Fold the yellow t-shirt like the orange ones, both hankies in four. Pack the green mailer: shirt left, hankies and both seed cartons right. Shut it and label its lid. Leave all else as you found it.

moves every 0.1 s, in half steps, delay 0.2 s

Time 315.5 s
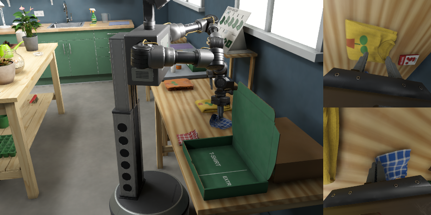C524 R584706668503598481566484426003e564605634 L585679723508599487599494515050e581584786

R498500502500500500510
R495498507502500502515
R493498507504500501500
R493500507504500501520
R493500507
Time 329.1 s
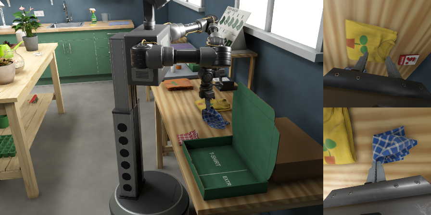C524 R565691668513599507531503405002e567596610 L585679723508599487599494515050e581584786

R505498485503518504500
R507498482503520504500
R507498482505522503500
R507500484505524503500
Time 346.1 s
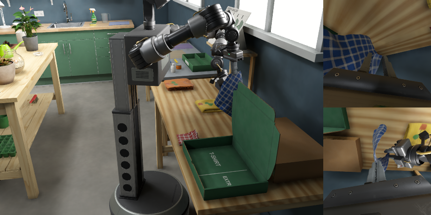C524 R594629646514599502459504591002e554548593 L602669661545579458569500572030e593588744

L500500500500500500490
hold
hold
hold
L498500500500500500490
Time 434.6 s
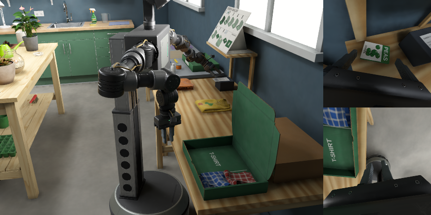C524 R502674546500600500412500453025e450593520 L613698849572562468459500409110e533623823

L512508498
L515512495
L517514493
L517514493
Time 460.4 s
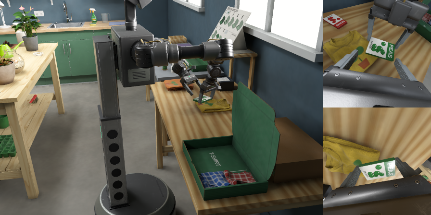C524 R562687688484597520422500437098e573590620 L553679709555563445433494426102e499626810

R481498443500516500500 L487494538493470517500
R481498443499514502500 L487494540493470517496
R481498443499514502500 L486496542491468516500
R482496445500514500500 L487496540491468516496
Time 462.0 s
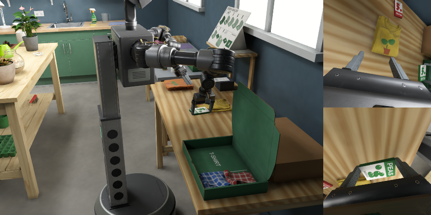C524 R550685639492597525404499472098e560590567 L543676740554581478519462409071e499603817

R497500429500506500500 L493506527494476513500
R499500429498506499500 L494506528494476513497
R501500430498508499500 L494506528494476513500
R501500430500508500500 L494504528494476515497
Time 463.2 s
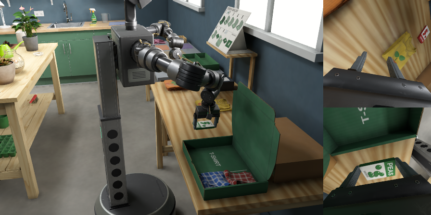C524 R550685594495596526401499483098e522594530 L541679753538592490569465436059e500594816

R503498428 L501502502495482509500
R503500430 L501502502495482509496
R503500430 L503502503495482511500
R505500431 L503502503495482511500
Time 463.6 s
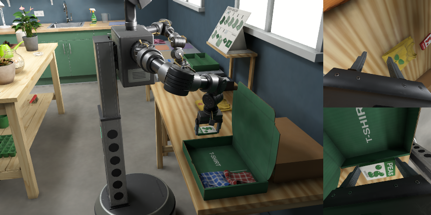C524 R551685579495596526401499483098e510596525 L541680754533594491579468448056e502592814

R505500429 L504504501495482509500
R503500428 L504504501497480510500
R505500429 L502504501497480510500
R505500431 L502502501495482511497
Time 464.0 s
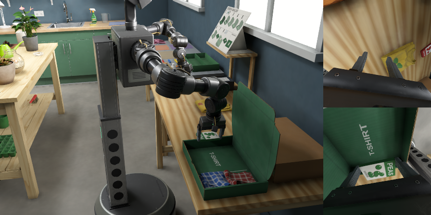C524 R552685565495596526401499483098e503597523 L542681754527596492587472460055e504592813

R505502431 L504504501495482511500
R503502428e488506499 L504504501495482509496
R503502430 L502504499495482509500
R505504429498502499500 L502504499495482511500
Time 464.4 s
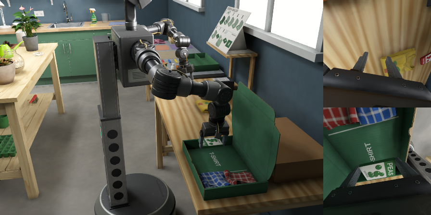C524 R553685550495596526401499483098e500597522 L543681754521598492594478473051e506591811

R505506429 L502504499495480511500
R505506431 L504504499495480511497
R505508431 L505504497495480511500
R503510430 L505506495495480511500
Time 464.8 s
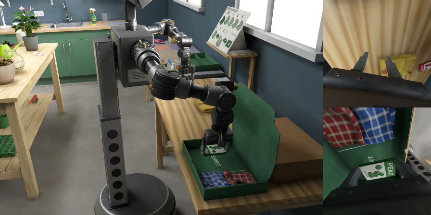C524 R554686535495597526401499484098e500597522 L543682754514599491598485487048e507592810

R503512430 L504506495495478511500
R505512431 L504506495495478511500
R505510437 L501504496495482511500
R505508445 L503504497495484509497
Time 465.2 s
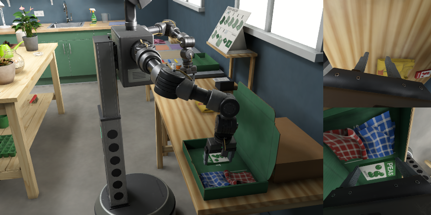C524 R554689521495597526401499484098e506597524 L544683753508599489600493503048e509593808

R502508455 L503504497496486507497
R502506463 L501502498496490505500
R502504471 L501500498497492503500
R501502480 L501500498499494502500
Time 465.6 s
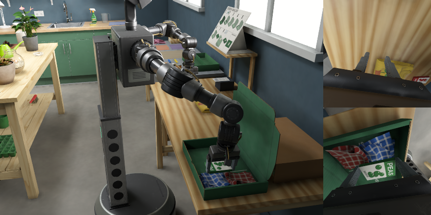C524 R555690511495597525401499484098e512597526 L545684752503599487599499513045e510594808

L500502500499496502500
hold
L500500500
hold
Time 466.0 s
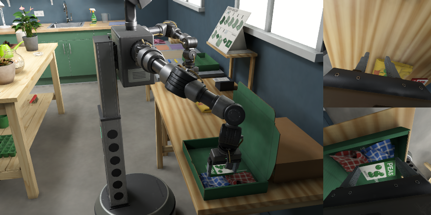C524 R555691508495597525401499484098e515598527 L545684752502599486599500516045e510594807

R500500500
hold
hold
R498502499
R496506499
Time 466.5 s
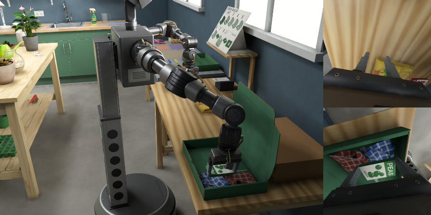C524 R555691508495597525401499484098e515598527 L545684752502599486599500516045e510594807

R495510496
R493512494
R494516492
R492520492
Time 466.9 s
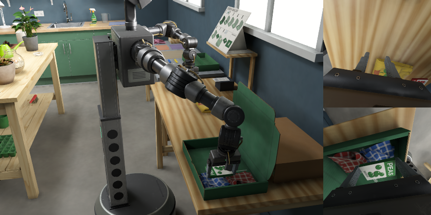C524 R554693507495597525401499484098e515598527 L545684752502599486599500516045e510594807

R493522494
R495522495
R499522498
R498524499
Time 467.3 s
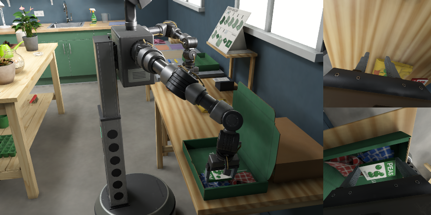C524 R553697506495597525401499484098e516600528 L545684752502599486599500516045e510594807

R500524500
R500524500
R500520500
R498516499
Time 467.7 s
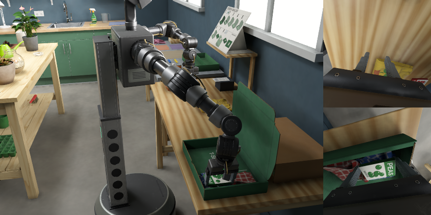C524 R553702506495597525401499484098e518602529 L545684752502599486599500516045e510594807

R500512500
R500508500
hold
hold
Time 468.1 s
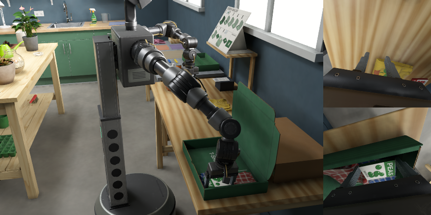C524 R553705506495597525401499484098e519603529 L545684752502599486599500516045e510594807

hold
R499500502500500500510
R499500502500500500504
hold
hold
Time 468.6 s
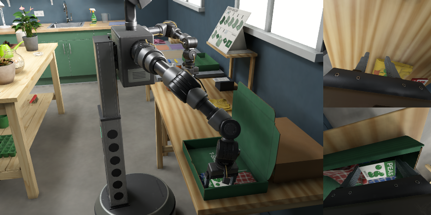C524 R553706506495597525401499484108e518603529 L545684752502599486599500516045e510594807

hold
hold
R500500500500500500504
hold
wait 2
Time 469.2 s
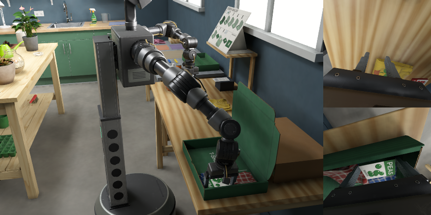C524 R553706506495597525401499484102e518603529 L545684752502599486599500516045e510594807

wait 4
R500492500
R499486502
R499478502
R498472501
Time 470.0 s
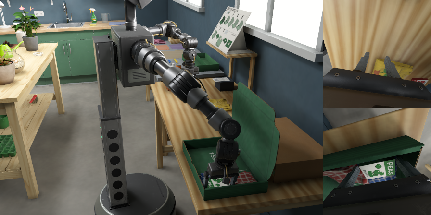C524 R553705506495597525401499484106e518602529 L545684752502599486599500516045e510594807

R499462504
R498456506
R499454510
R500458516
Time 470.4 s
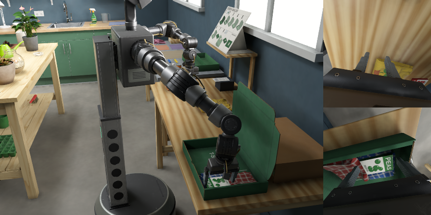C524 R553699506495597525401499484106e516600528 L545684752502599486599500516045e510594807

R500464523496498501500
R500470529490498499500
R501476535486498498500
R501482540487498496500
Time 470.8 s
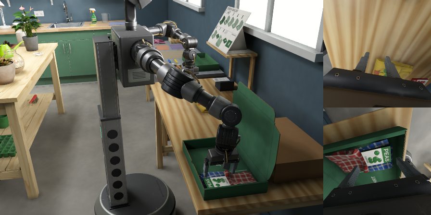C524 R553690510495597523401499483106e508597525 L545684752502599486599500516045e510594807

R503486540487498496500
R503488542487498496500
R503490542487498496500
R501490542487500496500
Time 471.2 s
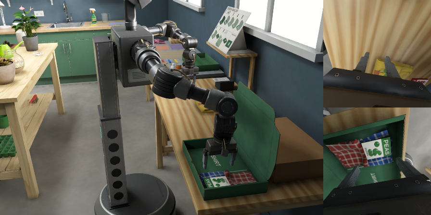C524 R553686518497599512402500482106e500596522 L545684752502599486599500516045e510594807

R500492537488500499500
R502492532490498499500
R502494523494498498500
R500496515496498499500
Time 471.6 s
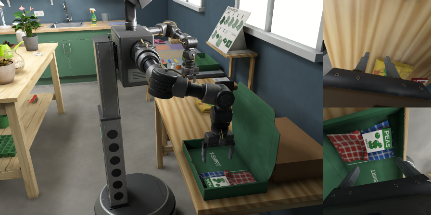C524 R554685525499600503402500482106e497596522 L545684752502599486599500516045e510594807

R498498506498500499500
R499500504
hold
hold
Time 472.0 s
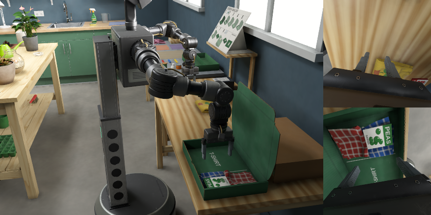C524 R554684529500600500402500481106e497596522 L545684752502599486599500516045e510594807

hold
R500500508
R498500516
R497500526500498500500
R497500534
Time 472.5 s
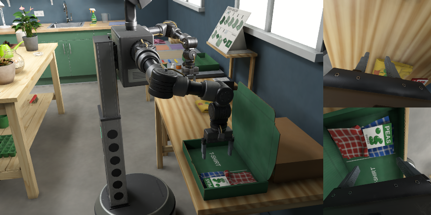C524 R554684530500600500402500481106e498596522 L545684752502599486599500516045e510594807

R496500545500498500500
R496500553500496500500
R494500565
R492500573500496500500
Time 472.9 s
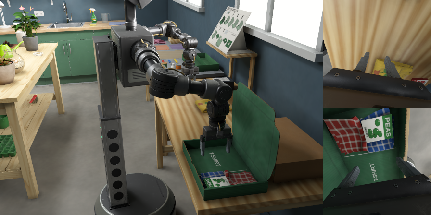C524 R553684536500600500402500480106e498596522 L545684752502599486599500516045e510594807

R494502575500496500500
R494502575502496501500
R494502575502496501500
R491500576500496500500
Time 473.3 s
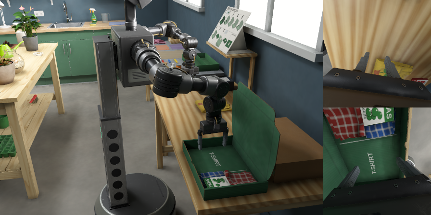C524 R552684552500600499403500476106e504595523 L545684752502599486599500516045e510594807

R492500575500494500500
R494500575
R494502575501496502500e558496522
R493502577502496501500e565494528
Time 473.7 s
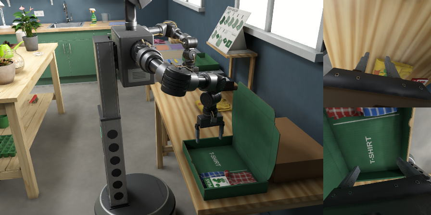C524 R550685568500600499404500473106e514596527 L545684752502599486599500516045e510594807

R494502575500496500500
R494500575500496500500
R494500575502496501500
R494500575502494501500
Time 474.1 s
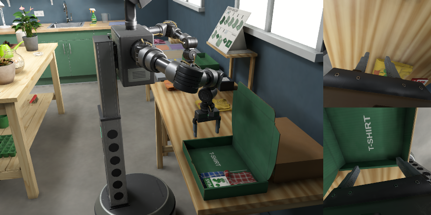C524 R549685583500600499404500471106e528595534 L545684752502599486599500516045e510594807

R496500576500494500500e576496556
R498500576501492498500e577488565
R500500577501486496500e573484574
R500500575499482496500e574490579
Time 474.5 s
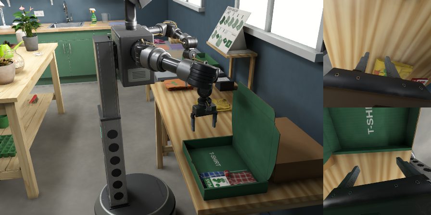C524 R548685599500600500406500467106e543594545 L545684752502599486599500516045e510595807

R502500575500480494500e570494584
R502500575500478494500e566482593
R504500576500478494500e560482598
R506500576500478494500 Le502494499
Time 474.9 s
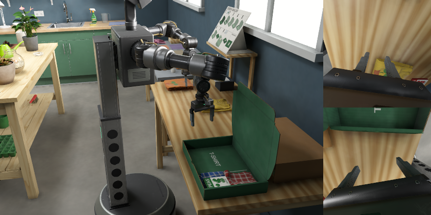C524 R548685615504600500411504455106e558592563 L545684752502599486599500516045e510594807

R506500574500478494500
R513498574500478492500
R515504573500476492500
R521500574500476492500
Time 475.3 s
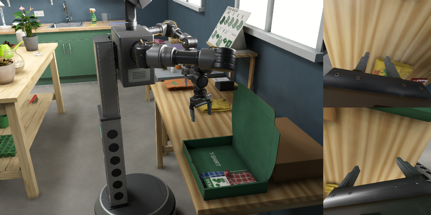C524 R550685630509600500419507442106e567591583 L545684752502599486599500516045e511594807

R524500571498476491500e520482586
R529500566497474489497e515474587
R534500563495472486500
R537500562495472486497
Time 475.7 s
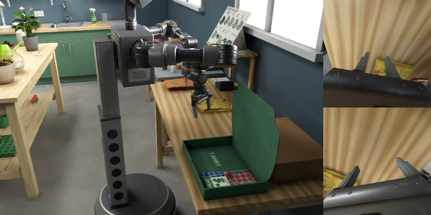C524 R554686645515599501431511428106e572588601 L545684752502599486599500516045e510594807

R542502559496472484500
R546502558496470484500
R549502555494470484500
R551500556494472484496
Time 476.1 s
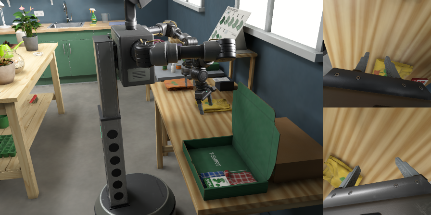C524 R561686657524597502446514417101e573588611 L545684752502599486599500516045e510594807

R552500558494472484500e498500545
R552502558494472484497e497500543
R553502556496470484500e498504537
R551502556495470486500e497504532
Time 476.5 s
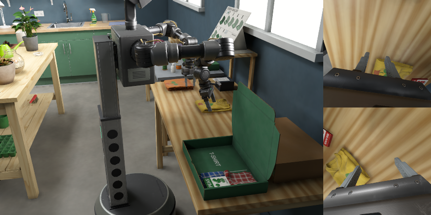C524 R573686670535594504469515406094e572589623 L545684752502599486599500516045e510594807

R553500554495472486500
R555502555494472484496
R554506552494472484500
R556506553496472484500
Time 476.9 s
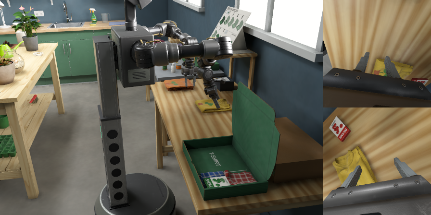C524 R584687681543590508491513401090e572590629 L545684752502599486599500516045e510594807

R557508549497476487500
R558510547497478489500
R561512544497480489500e496512524
R563512542497480489500e495510526
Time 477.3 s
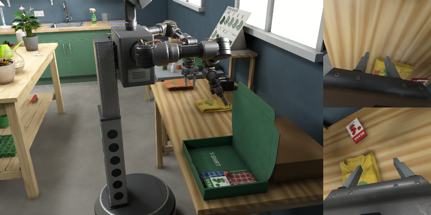C524 R596689692549586513511509401090e571593634 L545684752502599486599500516045e510594807

R561514542497480489500
R560516539497480489500
R554514536498482491500e496526513
R549510532498484491500e495536509
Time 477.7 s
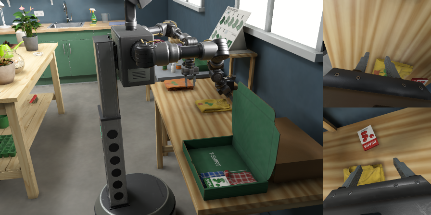C524 R609691701554582518525505403090e569596640 L545684752502599486599500516045e510594807

R541510526498486493500e495530509
R534510520499490496500e494520513
R525508515499492496500
R516504511499494496500
